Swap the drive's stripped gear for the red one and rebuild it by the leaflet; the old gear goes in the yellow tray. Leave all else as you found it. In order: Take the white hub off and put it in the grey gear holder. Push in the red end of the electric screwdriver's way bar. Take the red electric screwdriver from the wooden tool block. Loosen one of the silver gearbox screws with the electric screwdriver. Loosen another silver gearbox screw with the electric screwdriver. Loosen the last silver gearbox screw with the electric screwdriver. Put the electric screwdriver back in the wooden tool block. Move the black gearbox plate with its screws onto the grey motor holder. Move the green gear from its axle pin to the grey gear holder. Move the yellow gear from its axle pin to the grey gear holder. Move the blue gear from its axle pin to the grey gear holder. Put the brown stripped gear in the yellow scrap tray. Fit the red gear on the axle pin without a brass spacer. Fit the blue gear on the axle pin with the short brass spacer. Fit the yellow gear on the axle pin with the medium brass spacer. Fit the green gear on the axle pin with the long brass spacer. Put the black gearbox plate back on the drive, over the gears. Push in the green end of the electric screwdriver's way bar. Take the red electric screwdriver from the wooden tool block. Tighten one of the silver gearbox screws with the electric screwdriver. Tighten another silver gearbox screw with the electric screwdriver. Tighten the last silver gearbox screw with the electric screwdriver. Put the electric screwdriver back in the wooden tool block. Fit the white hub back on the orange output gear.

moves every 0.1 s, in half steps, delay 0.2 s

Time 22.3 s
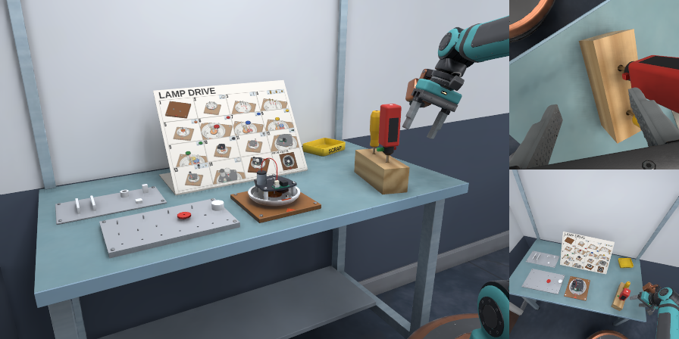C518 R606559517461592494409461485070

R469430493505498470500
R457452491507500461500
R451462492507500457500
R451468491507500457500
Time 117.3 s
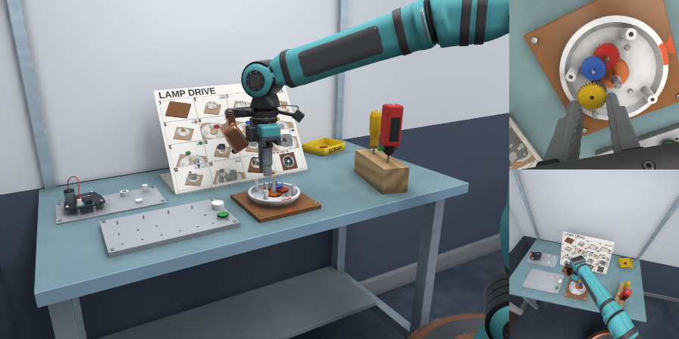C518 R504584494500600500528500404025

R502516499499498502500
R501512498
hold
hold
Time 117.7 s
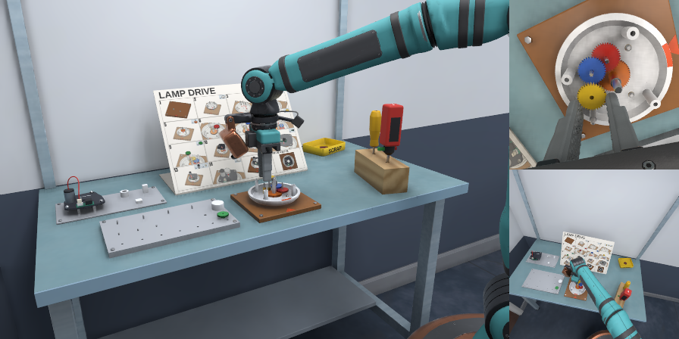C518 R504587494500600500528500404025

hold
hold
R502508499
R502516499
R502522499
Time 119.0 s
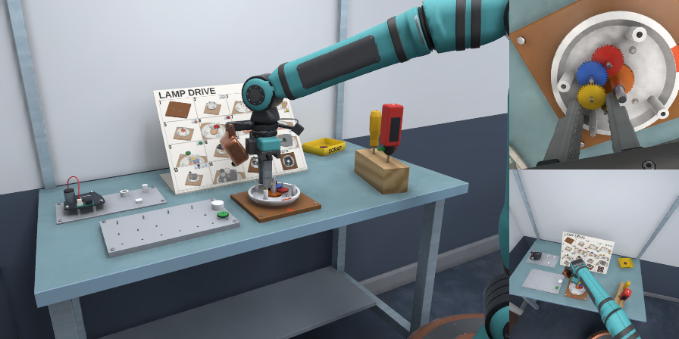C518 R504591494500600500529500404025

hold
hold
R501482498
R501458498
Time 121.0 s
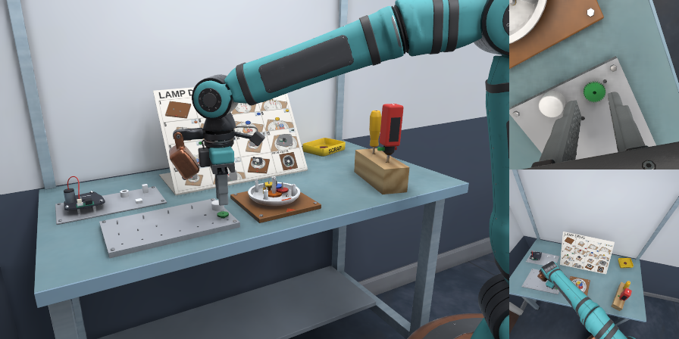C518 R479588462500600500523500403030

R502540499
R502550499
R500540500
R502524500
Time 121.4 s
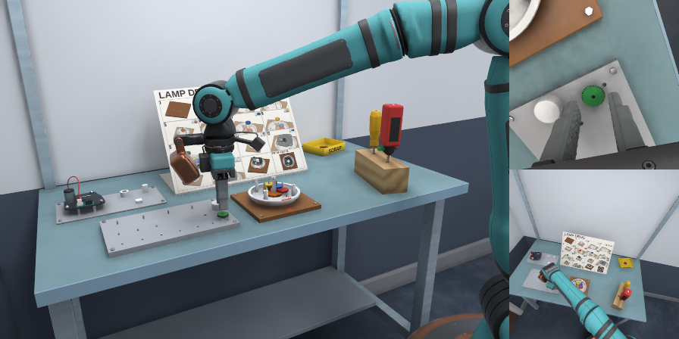C518 R479593462500600500523500403030

hold
hold
hold
hold
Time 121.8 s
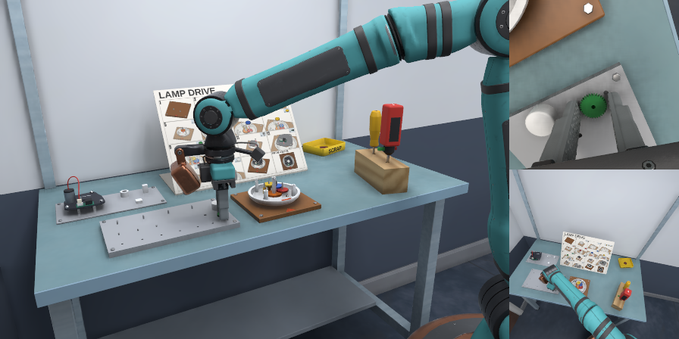C518 R479597462500600500523500403030

hold
R500498500500500500470
hold
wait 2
R502488500
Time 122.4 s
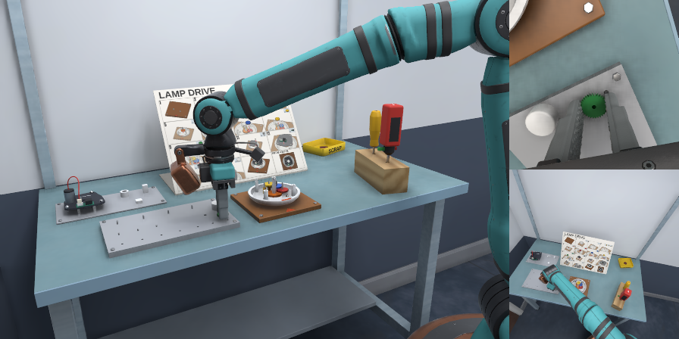C518 R479597462500600500523500403023

R504474501
R512456511500502500500
R527444527500504500500
R544438547
R560438569500504500500
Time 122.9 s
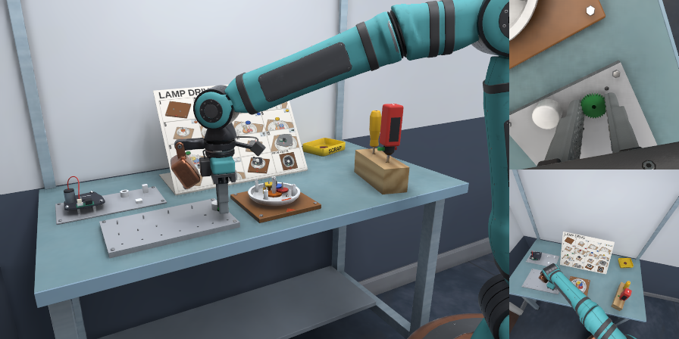C518 R480591464500600500522500402023

R574444584500504500500
R582452593500504500500
R583466593500504498500
R575480584502506498500
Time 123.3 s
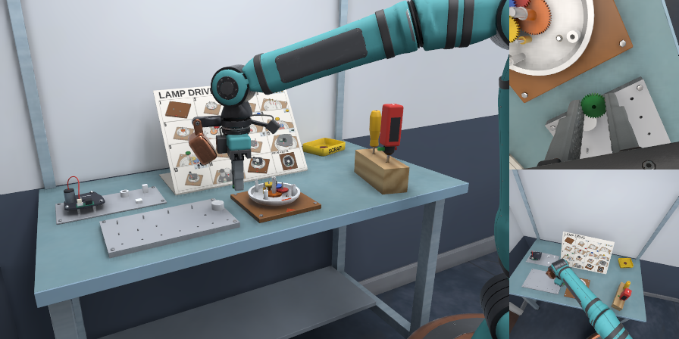C518 R491582477499600499520500402023

R560498567
R541514544
R522520524500502500500
hold
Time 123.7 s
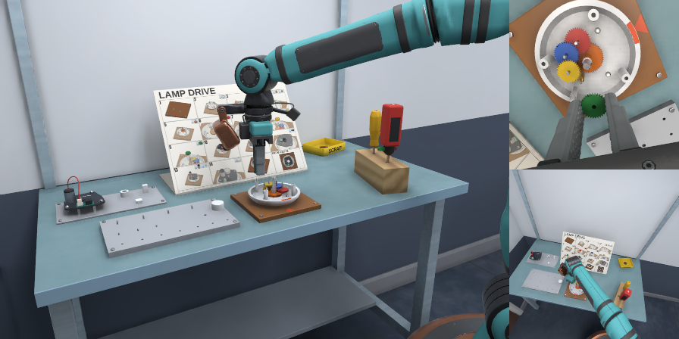C518 R502581489500600500517500401023

hold
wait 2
R502506500
R503512505
R503518505
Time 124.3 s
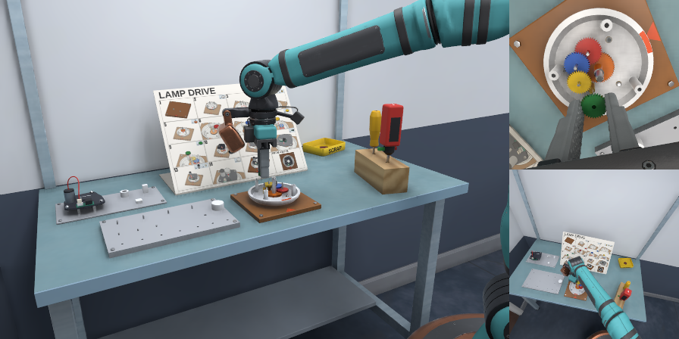C518 R503583490500600500517500401023

R504520503
R502518500
R502514498
hold
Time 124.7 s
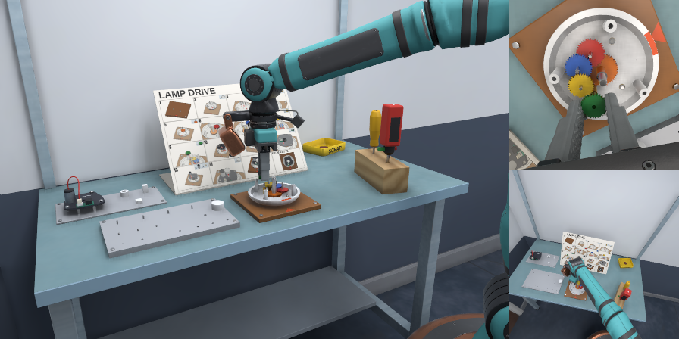C518 R503586491500600500517500401023

hold
hold
hold
R502504500
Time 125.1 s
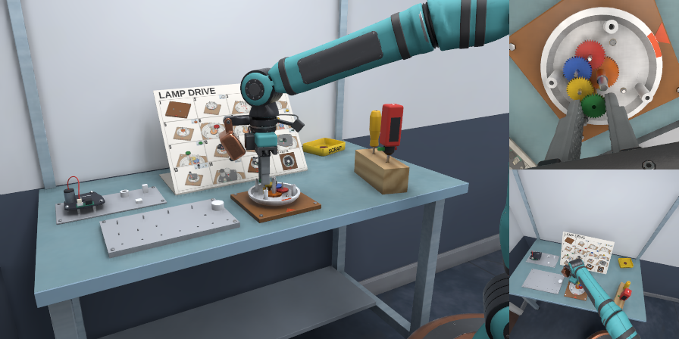C518 R503588491500600500517500401023

R502510500
R500512500
R500510498
hold
hold
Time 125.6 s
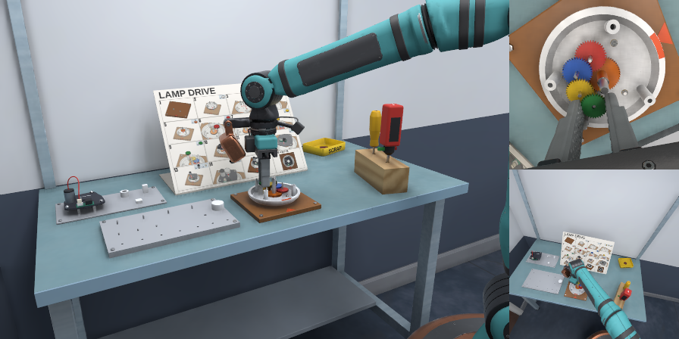C518 R503589491500600500517500401023

hold
hold
R502500500500500500510
R502500500500500500507
hold
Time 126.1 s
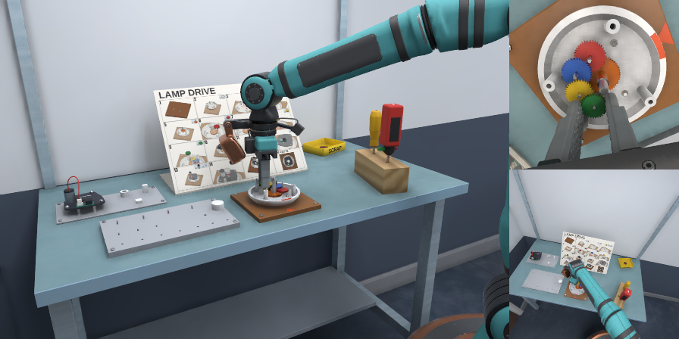C518 R503590491500600500517500401024

hold
R502486498
R502466498
R502448498
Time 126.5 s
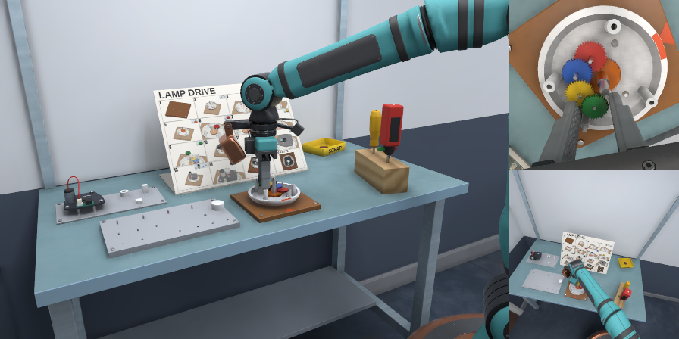C518 R503590491500600500517500401030

R500440498
R500452498
R500470498
hold
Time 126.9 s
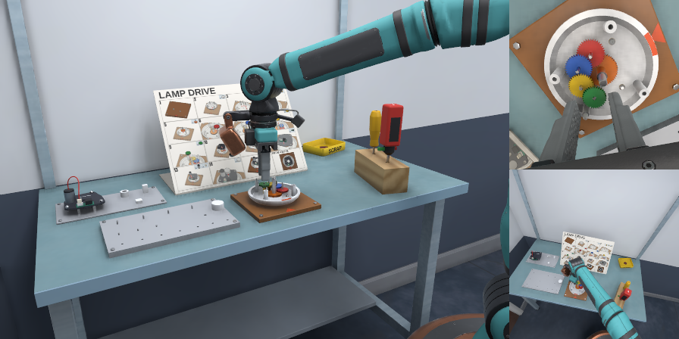C518 R503582491500600500517500401030

hold
hold
R486496500500516500540
R464494498500532500540
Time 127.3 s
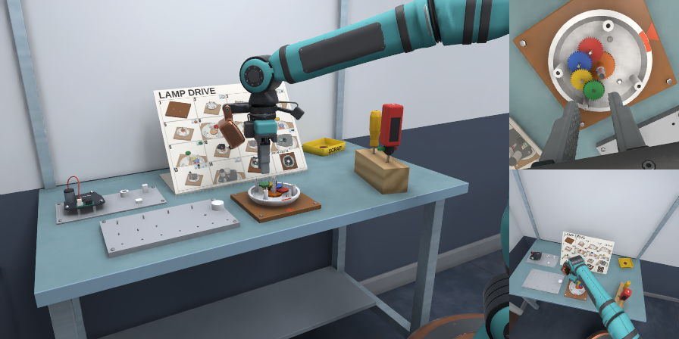C518 R503580491500600500517500401030

R430492496500542500540
R402492493500546500540
R380490491500544500531
R368490491500542500500
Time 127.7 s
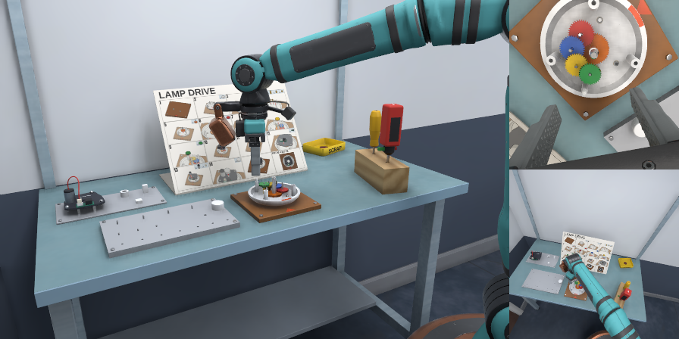C518 R493579490500600500496500400093

R362488490500538500500
R361488491500534500500
R360488490500532502500
R361490491501530502500
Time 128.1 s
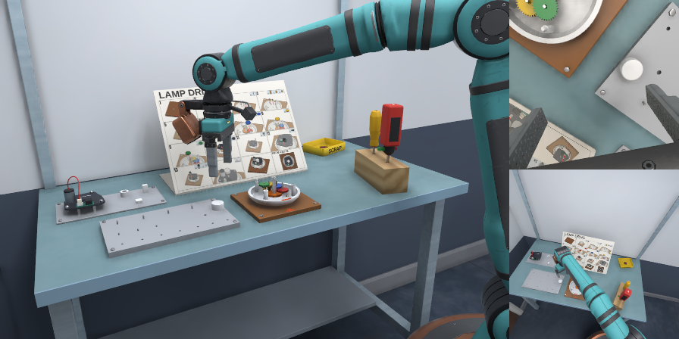C518 R471578489501600500473500404103

R360490491501530502500
R359490489501530502500
R359490491500530500500
R360490490500530500500
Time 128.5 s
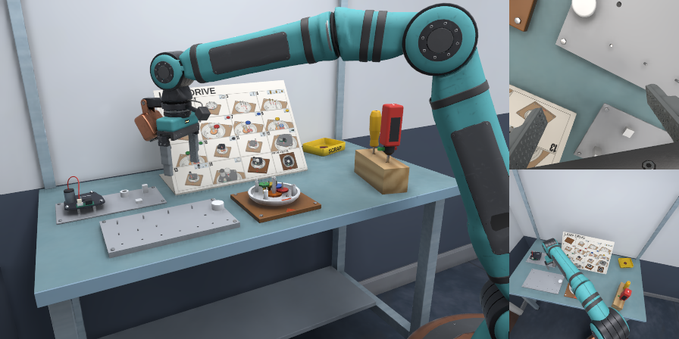C518 R447576488500600500456500410103

R359490492500532500500
R360490493501532502500
R359490490499534503500
R361492491500536503500
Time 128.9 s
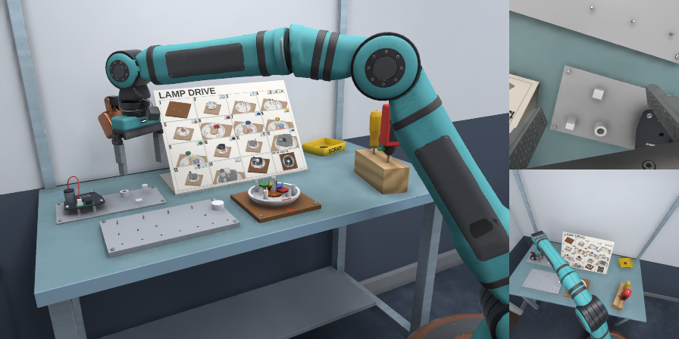C518 R423575486501600500441501420103

R370494492498540501500
R381496494500542500500
R405498494500544500500
R427500495500544500500
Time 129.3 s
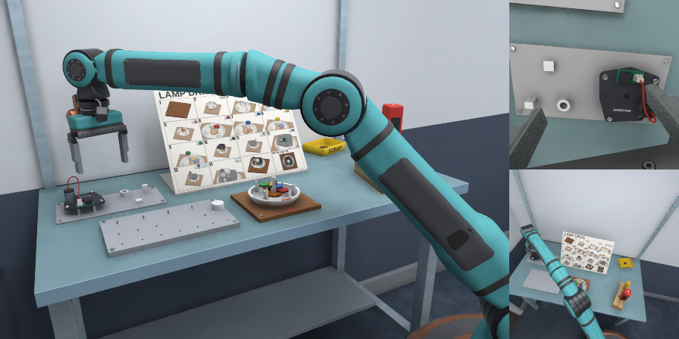C518 R400574485500600500424500435103

R457500497500532500500
R481498500500518500500
hold
hold
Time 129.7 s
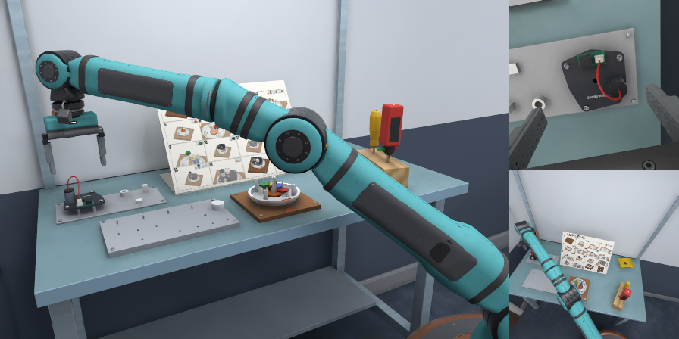C518 R390574484500600500413500451103

hold
hold
hold
hold
R504498502
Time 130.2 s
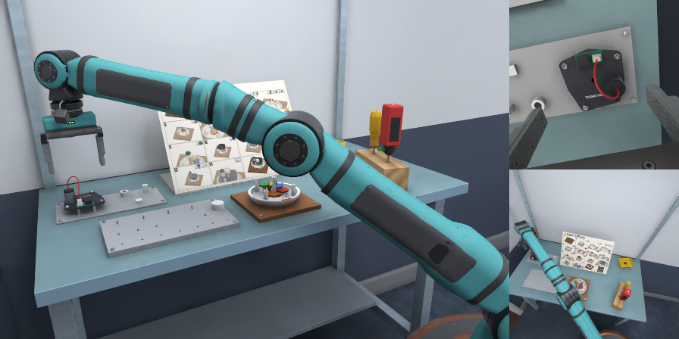C518 R390574484500600500412500452103

hold
hold
R504496500
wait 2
R504520500
R504544500
R504574500
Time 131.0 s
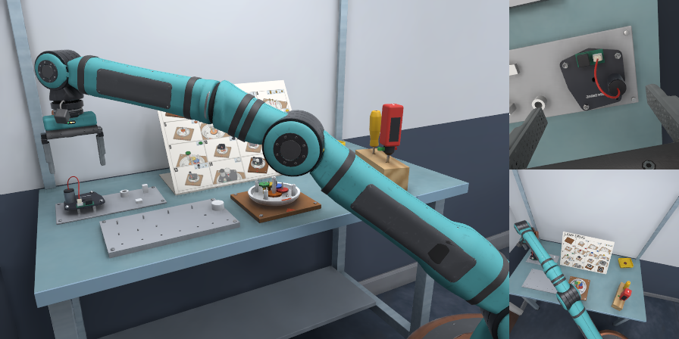C518 R390574484500600500412500452103

R502590501
R502590501
R503574499
R503554499
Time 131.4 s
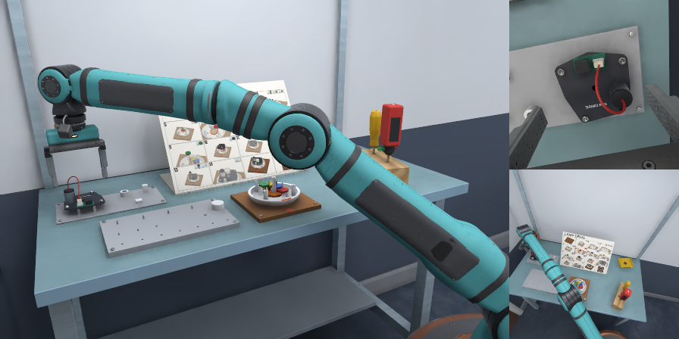C518 R390587485501600500412501452103

R503538499
R502522501
hold
hold
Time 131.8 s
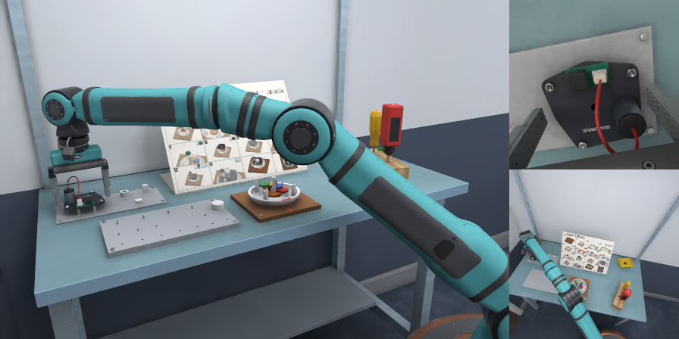C518 R390596484500600500412500452103

hold
R503498499499500502460
R503498499499500502460
R503496499500500500460
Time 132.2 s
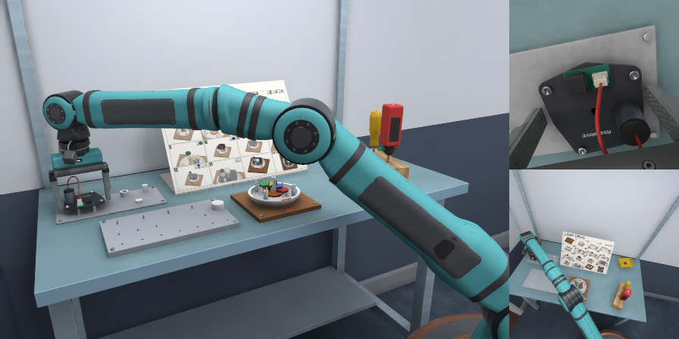C518 R390597485500600500412500452095

R502496501500500500490
R502494501500500500490
R502478501500500500490
R503462499
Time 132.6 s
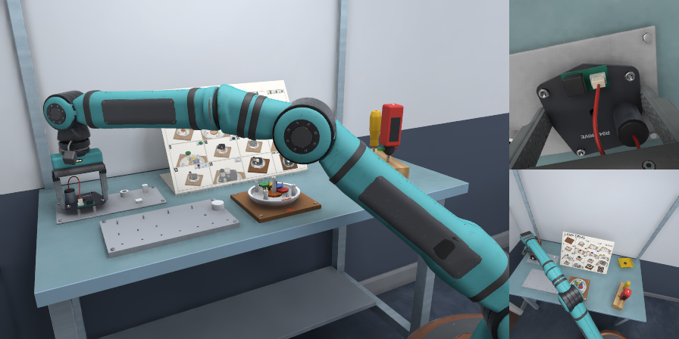C518 R390597485500600500412500452089

R510446499
R521438500
R547428501
R574424502
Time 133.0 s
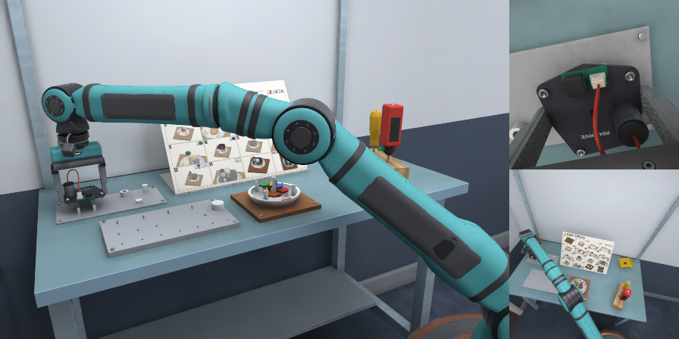C518 R391590484500600500412500452089

R606430502
R624442502
R638456503
R642466503
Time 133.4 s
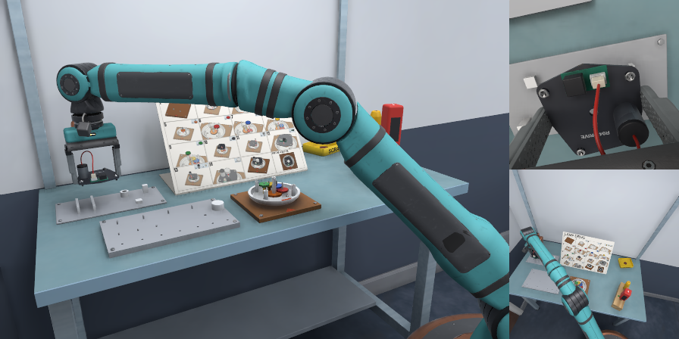C518 R406579485500600500412500452089

R644474504
R644480504
R645486502
R646490500
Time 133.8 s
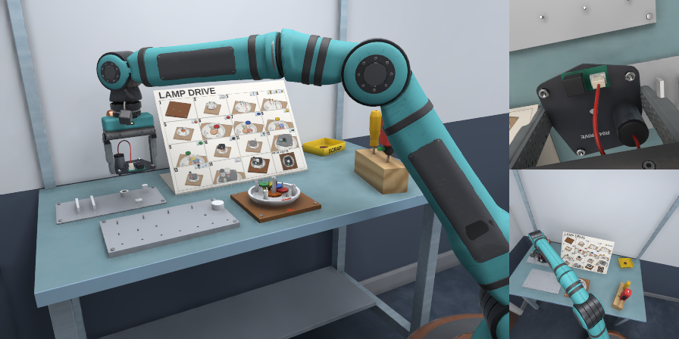C518 R433575486500600500412500452089

R647492503
R647494503
R647496503
R645500502
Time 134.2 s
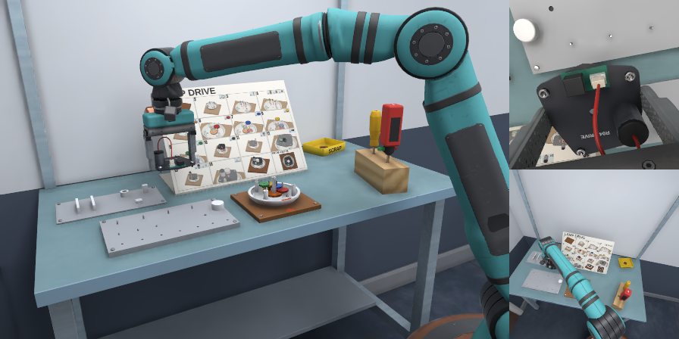C518 R454574486500600500412500452089

R645502502
R645504502
R645506502
R645510502
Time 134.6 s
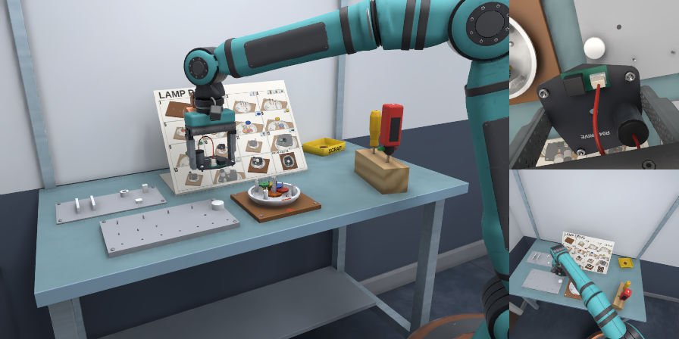C518 R478575486500600500412500452089

R640516502
R632522502
R599528502
R564528501
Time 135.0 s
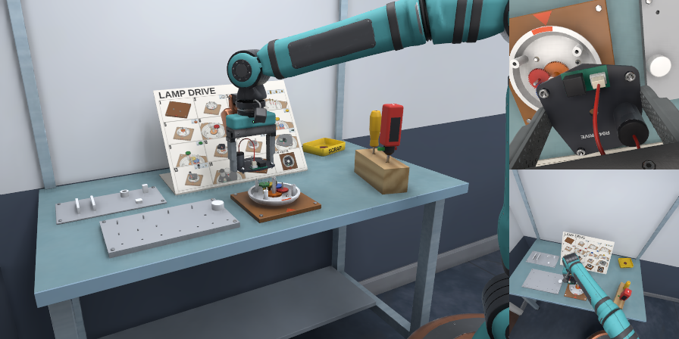C518 R501578487500600500412500452089

R530520500
hold
R505500498
hold
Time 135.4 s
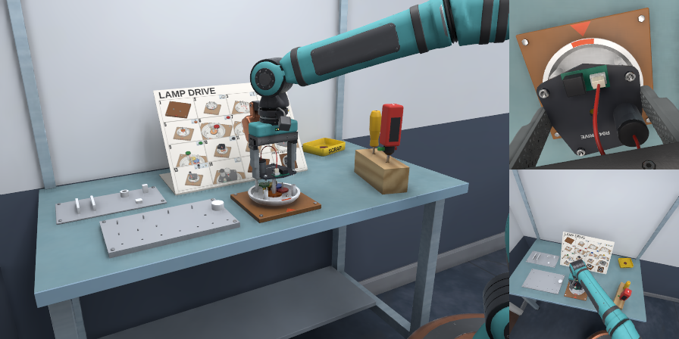C518 R509582487500600500412500452089

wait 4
R499498497
hold
hold
hold
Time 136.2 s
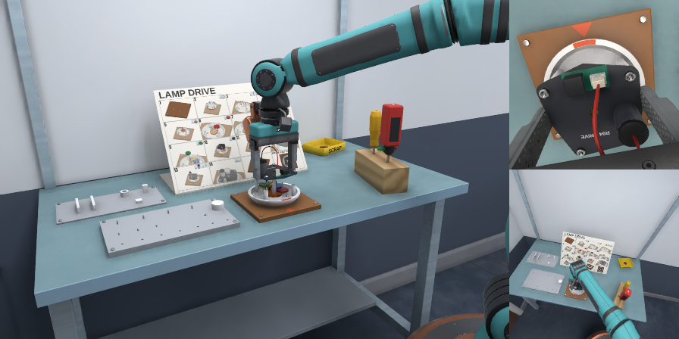C518 R509582487500600500412500452089

hold
R502504501500502500500
R501510503499502502500
R501516503
R502514501
R503512499
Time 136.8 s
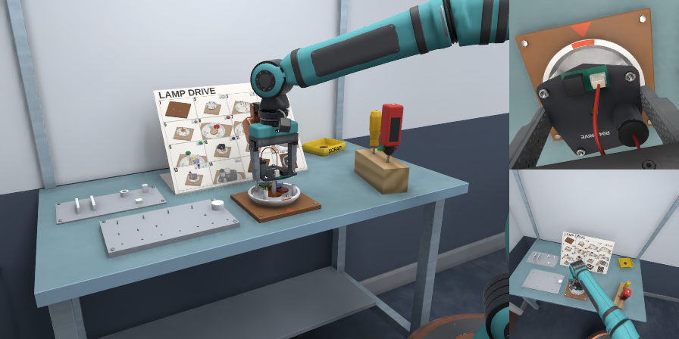C518 R509583487500600500412500452089

R503508499
hold
R500500500
hold
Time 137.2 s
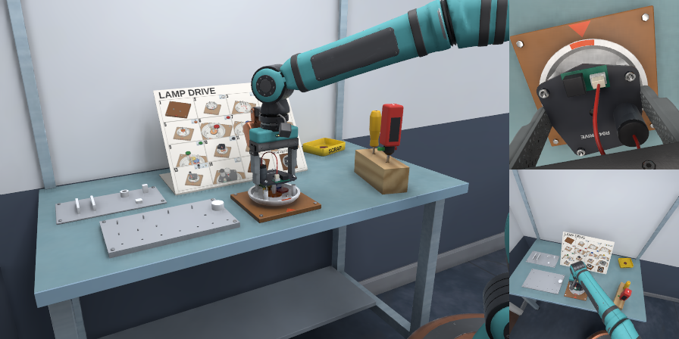C518 R509586487500600499412499453089

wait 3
R503502499
R503508499
R503512499
R501512498
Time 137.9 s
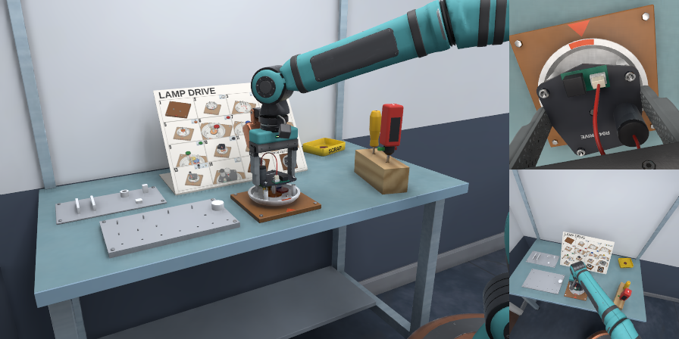C518 R509586487500600499412499453089

R501512498
R501510498
R503506499
hold
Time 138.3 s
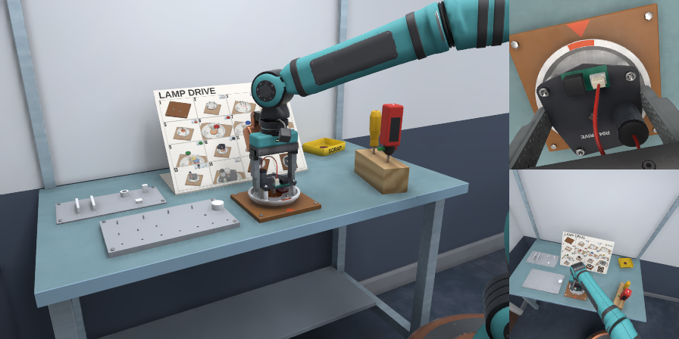C518 R509589487500600499412499453089

hold
R501500498502500501514
hold
R501500498
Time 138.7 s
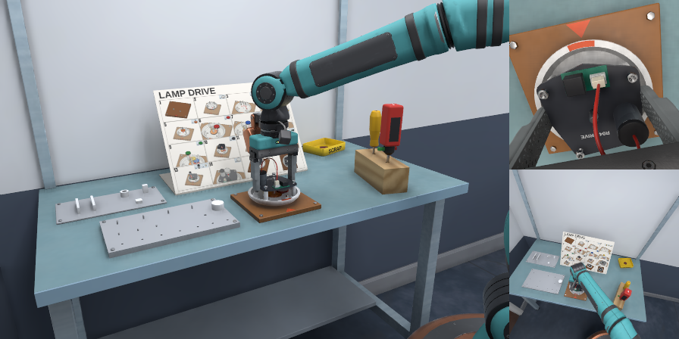C518 R509589487500600500412500453097

hold
R503482499
R503452499
R503416499
